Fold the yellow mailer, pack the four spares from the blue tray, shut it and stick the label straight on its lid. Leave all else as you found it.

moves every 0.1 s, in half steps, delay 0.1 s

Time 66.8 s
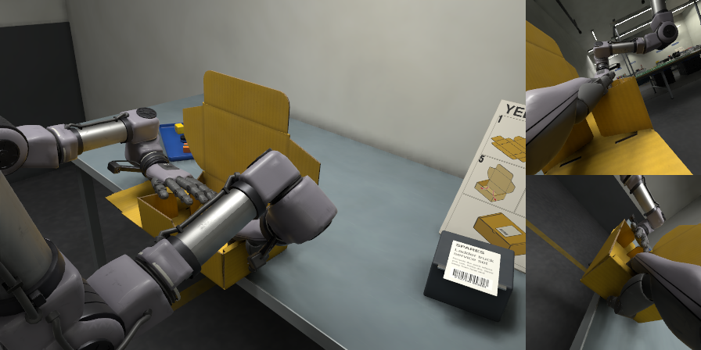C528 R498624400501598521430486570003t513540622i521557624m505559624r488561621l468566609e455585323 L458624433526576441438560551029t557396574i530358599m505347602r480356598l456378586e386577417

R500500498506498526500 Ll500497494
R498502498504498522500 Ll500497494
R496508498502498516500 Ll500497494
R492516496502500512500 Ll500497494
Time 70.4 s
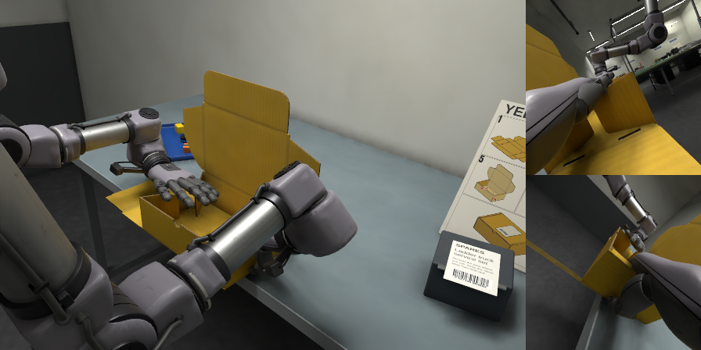C528 R498625400488597521430477568004t512539621i521557624m505559624r488560621l466576609e462584322 L460625434528578444440560553028t555396574i530359600m505347602r480356598l456378586e386577417

Rm500497499l500498500 Lt500500501l501500501
Rt504513496i500494498r500499500
R488532488t501504499i500498500m500499500l500499500 Lt499500500
R488528490t500501500i500499500l500499500 Lt501500500l501501501
R488526490500504510500t500501500i500499500m500499500r500499500 Lt501500500l501502502
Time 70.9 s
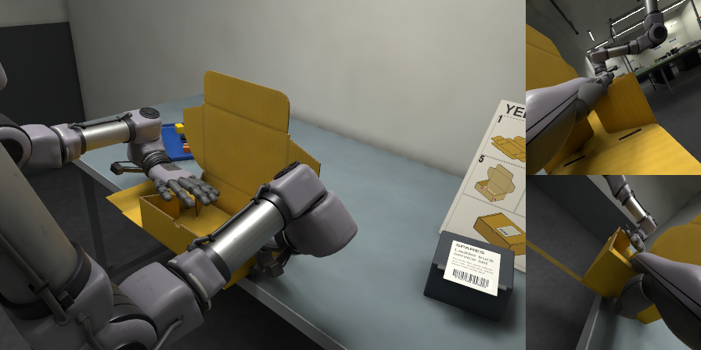C528 R497625400488597521431477568005t512539621i521558624m505559624r488561621l466577609e462584322 L460625434528578444440560553027t553396575i530359600m505347602r480356598l455377584e387577417

Ll501501501
R488528490t501501500 Ll501502502
R488530490500502508500 Lt502501500
Rt502502500m500499499 Ll501502502
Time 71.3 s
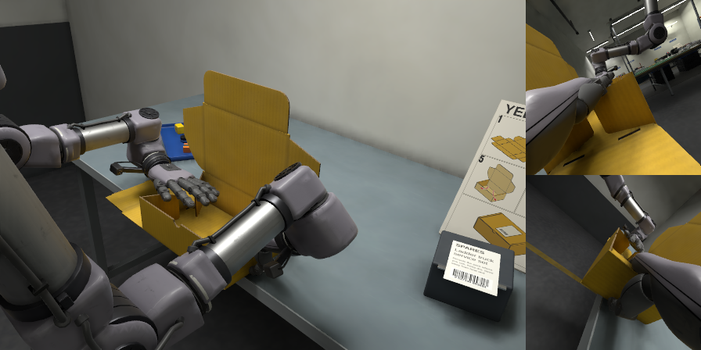C528 R497625400487597522431475568006t511538621i521558624m505559624r488560621l466577608e462584322 L459625434528578443440560553028t555396574i530359600m505347602r480356598l456378585e386577417

R490532490t505495503i500501501m500501501 Lt501501500l501502502
Rt505500502i500499500m500499500 Ll501502503
R488532490t505506499i500496498m500498499r500499500l501497501 Ll501502503
Rt504507499i500495498m500497499r500498499
